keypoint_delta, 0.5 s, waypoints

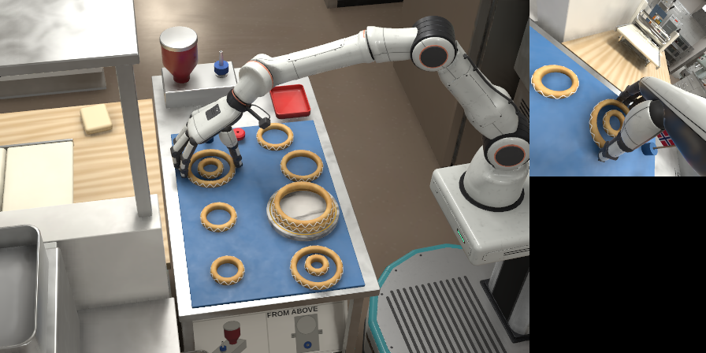R -122 1435 1454, -1 100 0, -97 -1 -24, 122, tips 21 -6 178, 30 137 179, 6 138 178, -17 135 173, -39 134 152. Base. Camera 2384, 1 71 70, 100 -1 0

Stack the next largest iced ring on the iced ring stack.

R530460480486500496514500504t500515503i499491501m500494500r500500499l500502500 B500500500
